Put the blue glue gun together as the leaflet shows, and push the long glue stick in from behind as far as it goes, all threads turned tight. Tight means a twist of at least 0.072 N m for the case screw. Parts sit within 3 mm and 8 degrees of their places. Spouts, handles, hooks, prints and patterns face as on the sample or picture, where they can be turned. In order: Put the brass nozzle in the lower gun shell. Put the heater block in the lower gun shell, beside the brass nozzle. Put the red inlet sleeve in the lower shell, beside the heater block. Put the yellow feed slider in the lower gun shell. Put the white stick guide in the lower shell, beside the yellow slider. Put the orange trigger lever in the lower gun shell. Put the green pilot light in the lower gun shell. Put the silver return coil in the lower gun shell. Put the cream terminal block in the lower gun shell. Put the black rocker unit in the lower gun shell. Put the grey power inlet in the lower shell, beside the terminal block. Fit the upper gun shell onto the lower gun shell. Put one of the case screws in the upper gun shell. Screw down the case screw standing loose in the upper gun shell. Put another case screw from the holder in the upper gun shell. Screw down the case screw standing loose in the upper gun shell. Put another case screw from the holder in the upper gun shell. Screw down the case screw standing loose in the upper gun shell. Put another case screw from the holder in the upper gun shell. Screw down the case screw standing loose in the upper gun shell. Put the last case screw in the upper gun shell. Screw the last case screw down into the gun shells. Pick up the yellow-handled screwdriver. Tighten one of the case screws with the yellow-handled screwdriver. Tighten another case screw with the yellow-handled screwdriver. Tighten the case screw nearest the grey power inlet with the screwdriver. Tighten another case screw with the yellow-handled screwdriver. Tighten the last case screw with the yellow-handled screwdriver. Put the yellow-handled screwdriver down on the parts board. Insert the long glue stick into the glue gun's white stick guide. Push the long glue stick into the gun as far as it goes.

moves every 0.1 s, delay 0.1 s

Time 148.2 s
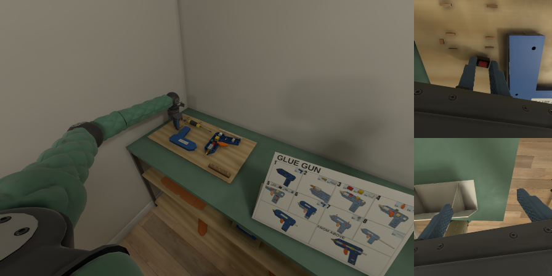C541 R681582317500600500594500466110e693549192 L445665470500600500569500428023e380597362 E520540

Le508499505
L499499499500500500500
hold
hold
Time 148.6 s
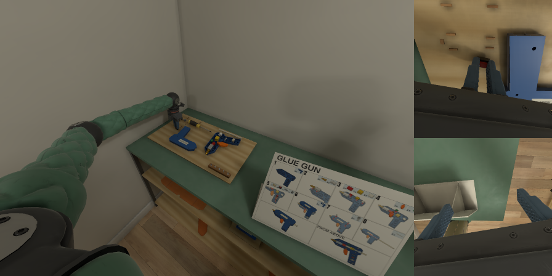C541 R681582317500600500594500466110e693549192 L445666470500600500569500428013e380596362 E520540

L500499499500500500496
L500499499500500500504
hold
hold
L499488499
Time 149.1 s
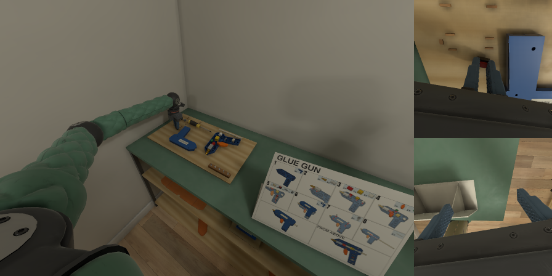C541 R681582317500600500594500466110e693549192 L445666470500600500569500428013e380596362 E520540

L500478499
L505470497500503500500
L514471494500506500500
L527481489500511500500
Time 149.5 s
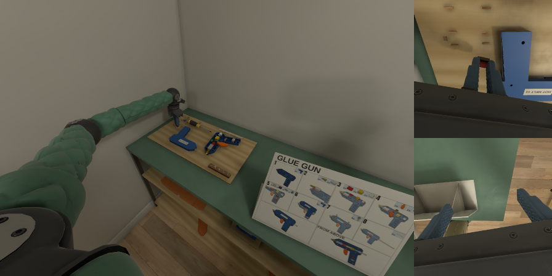C541 R681582317500600500594500466110e693549192 L447657469500600500567500426013e379594362 E520540

L538493485500515500500
L544499483500517500500e522503511
L543499483500517500500
L543498483500518499500
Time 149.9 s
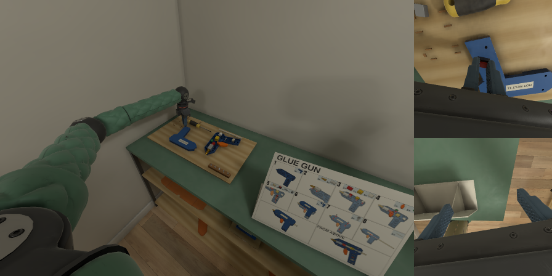C541 R681582317500600500594500466110e692549192 L463654464499600500550500413013e382593365 E520540

L545499482499518499500
L544499483500518500500
L544499483500518500500
L544499482500518499500e528503511
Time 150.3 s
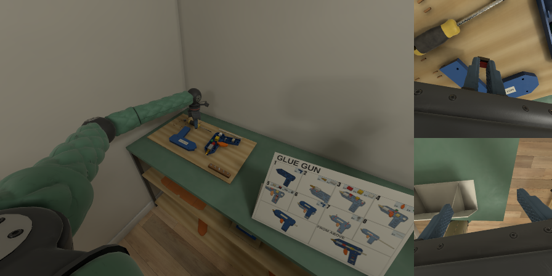C541 R681582317500600500594500466110e692549192 L483654456500600500525500403013e390595368 E520540

L544499483500517499500e530503511
L543499483500517500500e532503511
L543499483500518500500
L543499483500518499500
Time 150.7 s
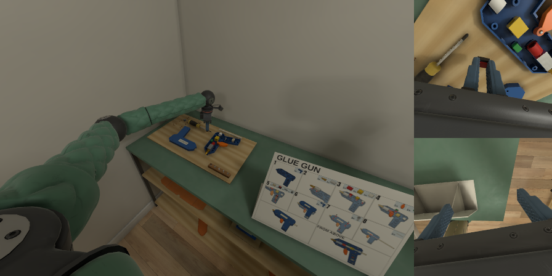C541 R681582317500600500594500466110e692549192 L502654449500600500499500400013e400595372 E520540

L544499482500518499500
L543499483500517500500
L544498483500518500500
L542499484500517500500e538500508
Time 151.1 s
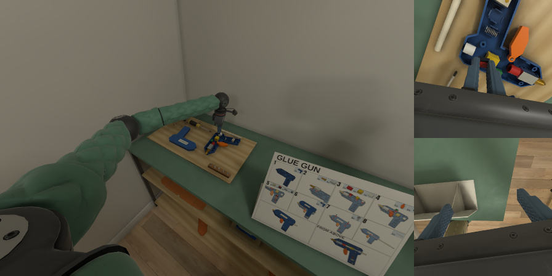C541 R681582317500600500594500466110e692549193 L521654442500600500472500404013e412597375 E520540

L539500484500516500500
L526505489500511500500
L511512494500505499500
L501512498
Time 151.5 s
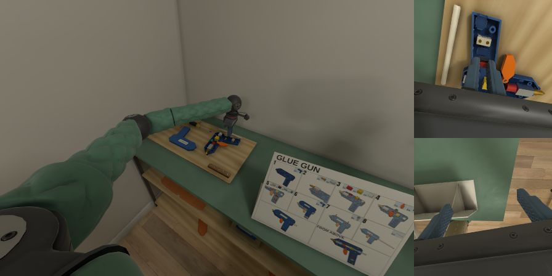C541 R681582317500600500594500466110e691549193 L535656437499600500454499411013e423597377 E520540

L499508499
L499502500
hold
hold
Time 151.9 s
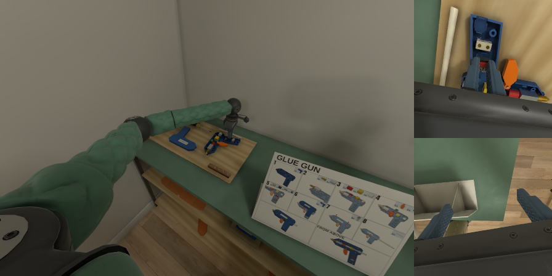C541 R681582317500600500594500466110e692549193 L535659437500600500453500411013e424599376 E520540

hold
hold
L498501499
L499503499
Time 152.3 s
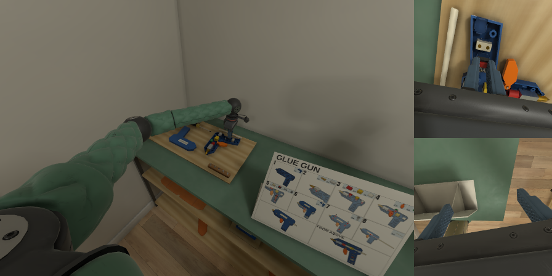C541 R681582317500600500594500466110e692549193 L535659437500600500453500411013e423599377 E520540

L499504499
L499504499
L499505499
L499505499
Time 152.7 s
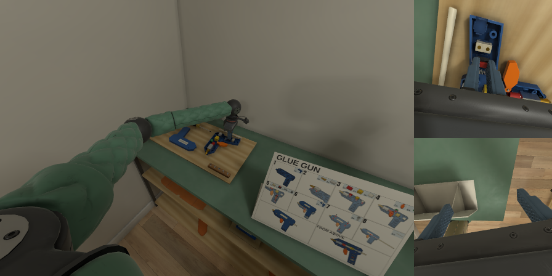C541 R681582317500600500594500466110e692549193 L535662437500600500453500411013e424600376 E520540

L499504499
L498504500
L499498499
L499498499
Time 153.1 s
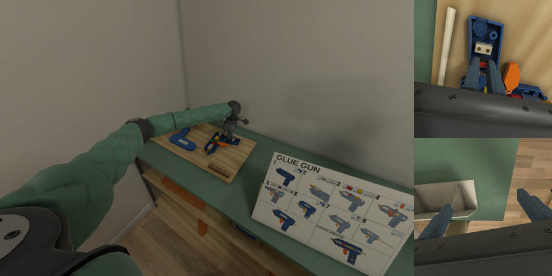C541 R681582317500600500594500466110e692549193 L535663437501600500453500412013e424601376 E520540

hold
hold
hold
hold
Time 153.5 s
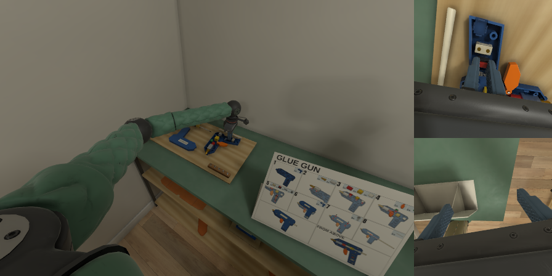C541 R681582317500600500594500466110e692549193 L535663437500600500453500411013e424601376 E520540

L498500500
L498502500
L499499499
hold
hold
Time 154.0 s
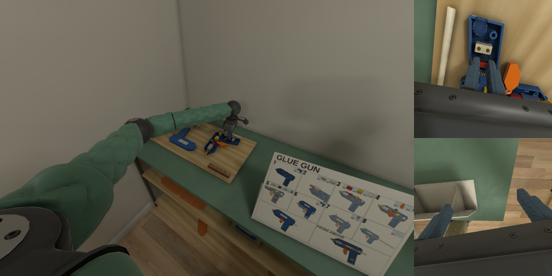C541 R681582317500600500594500466110e692549193 L535663437500600500454500411013e424601376 E520540

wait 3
L499499500
L498499500
L498499501
L497499500
L498499498
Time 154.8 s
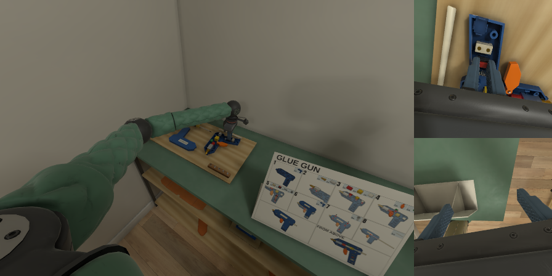C541 R681582317500600500594500466110e692549193 L535663437500600500453500411013e424601376 E520540

hold
L500498498
L501498499
L501498500
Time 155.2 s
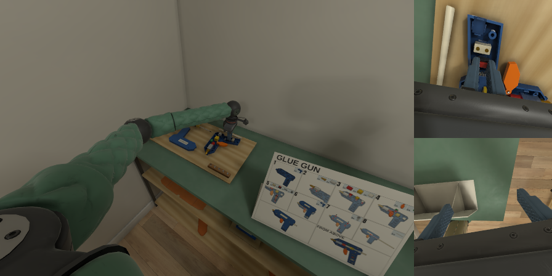C541 R681582317500600500594500466110e692549193 L535663437500600500454500411013e423601376 E520540

L500499501
hold
L497499500
hold
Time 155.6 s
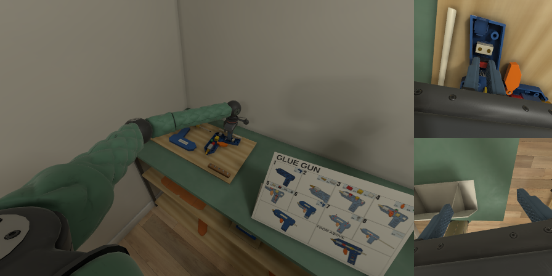C541 R681582317500600500594500466110e692549193 L536663437500600500453500412013e424601376 E520540

hold
hold
hold
L499500499
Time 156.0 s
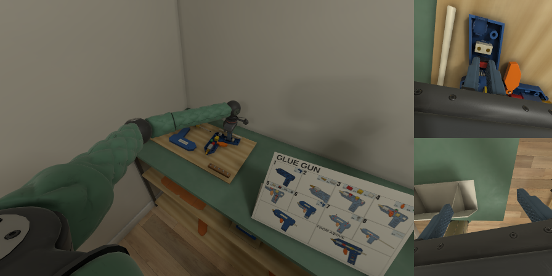C541 R681582317500600500594500466110e692549193 L535663437500600500453500411013e424601376 E520540

L499502499
hold
hold
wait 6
L499498500500500500514
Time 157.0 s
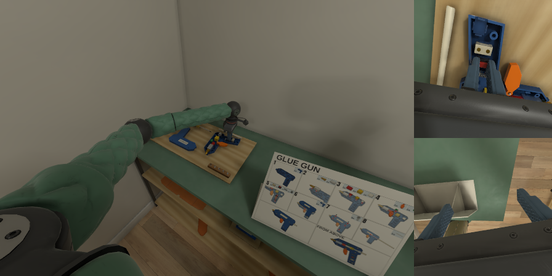C541 R681582317500600500594500466110e692549193 L535664437500600500453500411013e424601376 E520540

hold
L499499499
hold
hold
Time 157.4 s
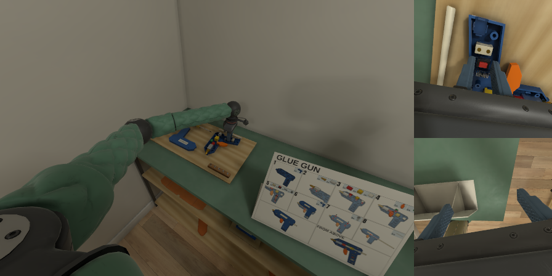C541 R681582317500600500594500466110e692549193 L535664437500600500453500411027e424601376 E520540

hold
L499488500
L497478501
L489472507501502500500
L478475513500503500503
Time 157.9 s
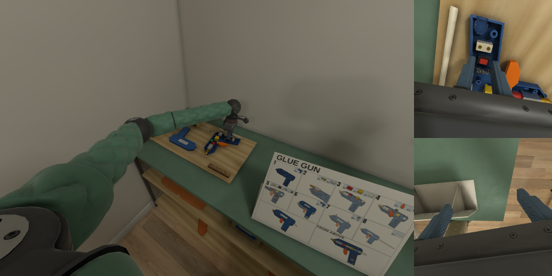C541 R681582317500600500594500466110e692549192 L535660438500600500454500411027e423600376 E520540

L468484522500505500500
L460495528500506500500
L458500530500507500500
L457501530500507500500e491494500
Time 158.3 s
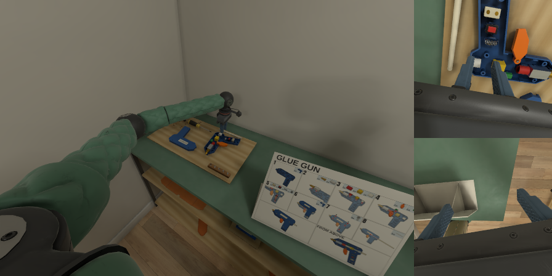C541 R681582317500600500594500466110e692549193 L523654446500600500447500415030e416596376 E520540

L459500530500507500500e494492501
L458500530500506500503
L458500529501506500500
L457500530501507500500
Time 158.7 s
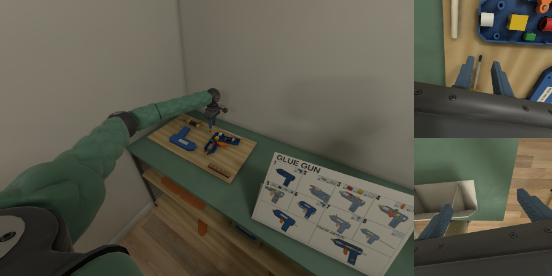C541 R681582317500600500594500466110e692549192 L505654459500600499439500421033e410593376 E520540

L458500530500507500500
L457500531500507500503
L457500531500507500500e506493503
L458500530501506500500
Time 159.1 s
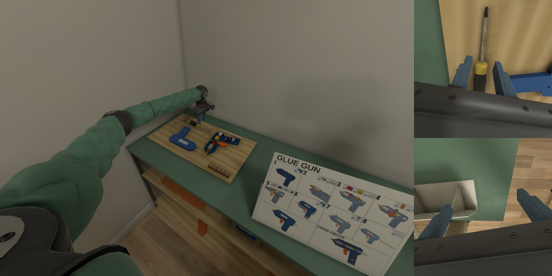C541 R681582317500600500594500466110e692549192 L488655473500600499431500427036e406591375 E520540

L457500530501506500500
L457500530501507500503
L459500529500507500500
L461500527500506500500
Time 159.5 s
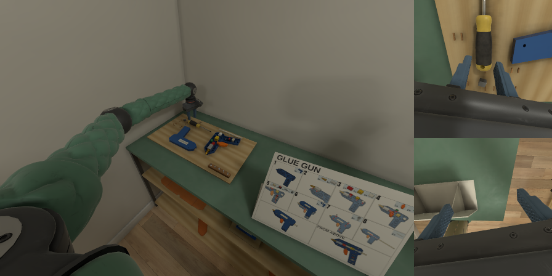C541 R681582317500600500594500466110e692549192 L470656486500600500424500435039e406588376 E520540

L469500521501505501500
L478499514501503501500
L488499507
hold
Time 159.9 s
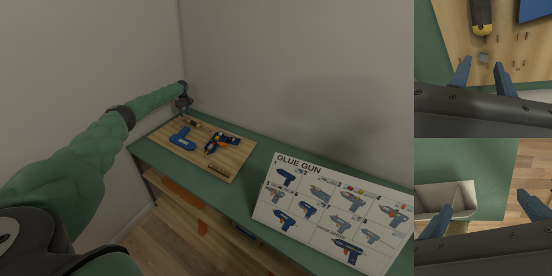C541 R681582317500600500594500466110e692549192 L457656495500600500420500440039e411586377 E520540

hold
hold
L500507498500500500489
L501515498500500500488
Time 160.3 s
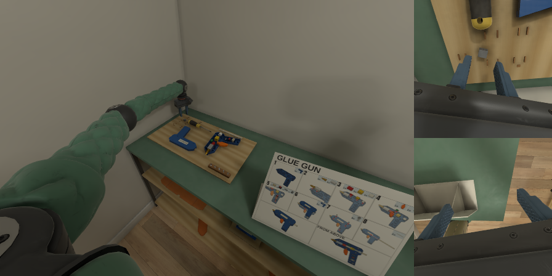C541 R681582317500600500594500466110e692549192 L456656496500600500420500440039e411586377 E520540

L501520498
L500519498e522506503
L499514498
L498507499
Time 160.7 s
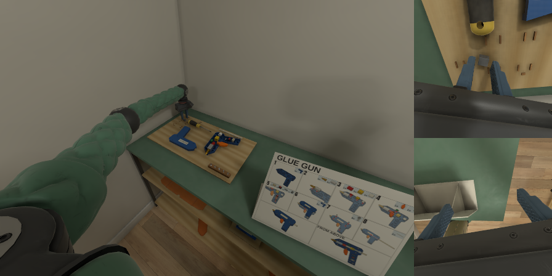C541 R681582317500600500594500466110e692549192 L456664496500600500420499440027e414589377 E520540

L498504498
hold
L499499499
hold
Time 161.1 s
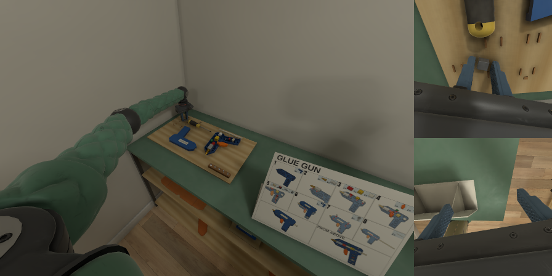C541 R681582317500600500594500466110e692549192 L456667496499600500420499440027e414590377 E520540

L499498499500500499486
hold
hold
hold
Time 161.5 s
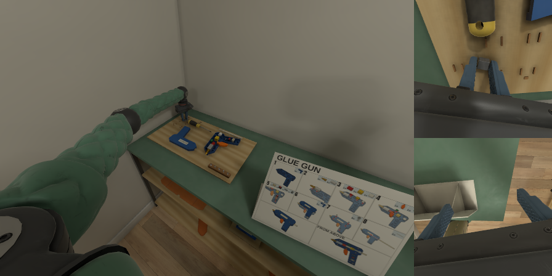C541 R681582317500600500594500466110e692549192 L456667496500600500420500440017e414590377 E520540

hold
L499499498500500500495
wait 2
L499499499
hold
L499497499
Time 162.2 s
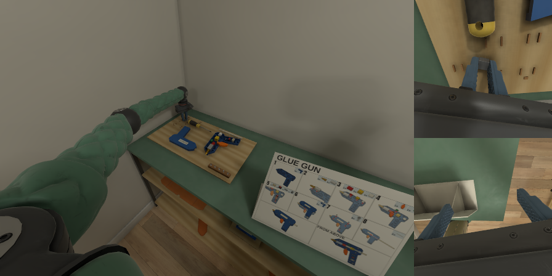C541 R681582317500600500594500466110e692549192 L456667496500600500420500440017e415590377 E520540

L499487499
L500476498
L506468493500503500500
L515467488500506500500
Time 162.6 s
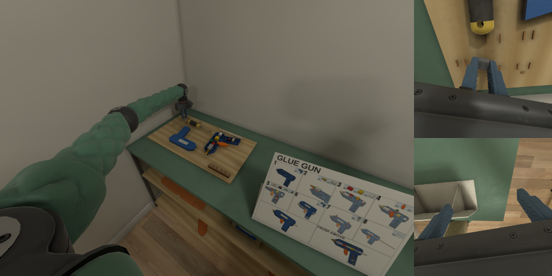C541 R681582317500600500594500466110e692549192 L456660496500600500419500441017e413588377 E520540

L529477479500510500500
L539492472500514500500e504502501
L544500469500516500500e507504501
L546500469500516499500
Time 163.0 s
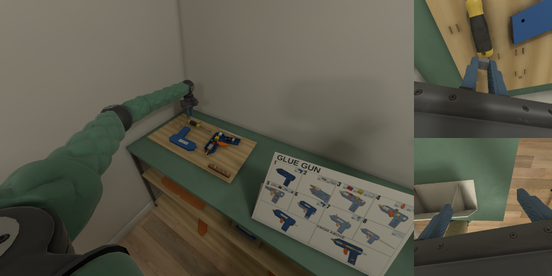C541 R681582317500600500594500466110e692549192 L470653487499600501411500455017e407586377 E520540

L545499469499515499500
L545499468499516499500
L544499469500516500500
L544499469500516500500e520504504
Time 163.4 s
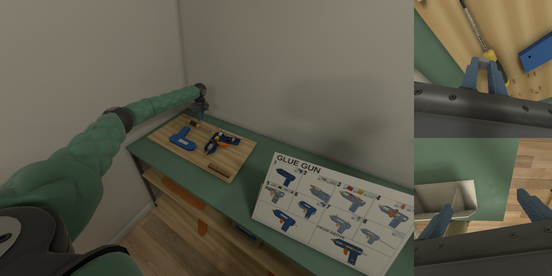C541 R681582317500600500594500466110e692549192 L490653474500600500403500477017e408588376 E520540

L545499468500516500500e522503505
L544498469500516499500e523504505
L544499469499515499500e526507504
L544499470499515500500e529506504
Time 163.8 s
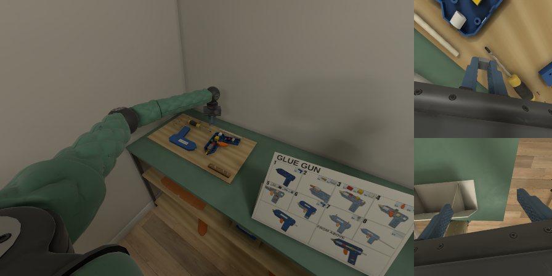C541 R681582317500600500594500466110e692549192 L509653461500600501400500501017e412589377 E520540

L544499469500516500500e530505505
L544499469500516499500e529504504
L544499469500516499500
L545499469500516500500
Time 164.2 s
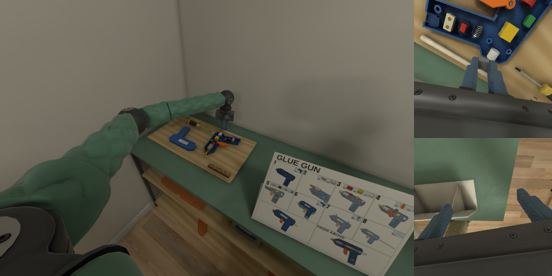C541 R681582317500600500594500466110e692549192 L529654448500600500403500525017e420590379 E520540

L543499470500515500500
L541500471500514500500
L528507480500510500500
L512514490
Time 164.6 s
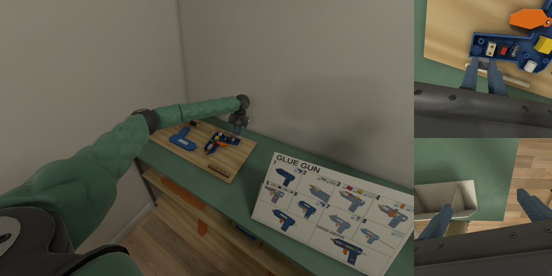C541 R681582317500600500594500466110e692549193 L547654436500600500411499545017e432592380 E520540

L502514497499501499500
L499509499
L498502500
hold
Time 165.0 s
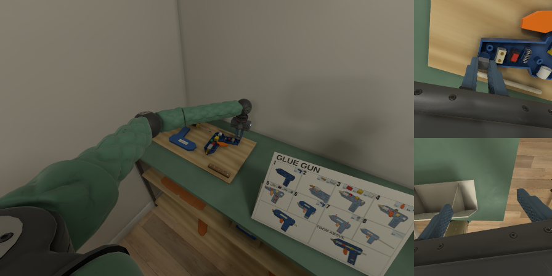C541 R680582317500600500594500466110e692549193 L549660434500600499411500547017e435595379 E520540

hold
hold
L498499500
L498502500
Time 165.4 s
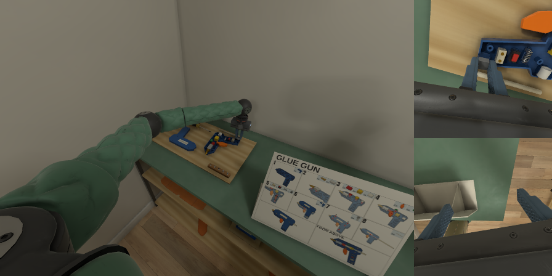C541 R680582317500600500594500466110e692549193 L549660435500600500411500546017e435595379 E520540

L498504500
L499504499501500500500
L499504499
L499504499
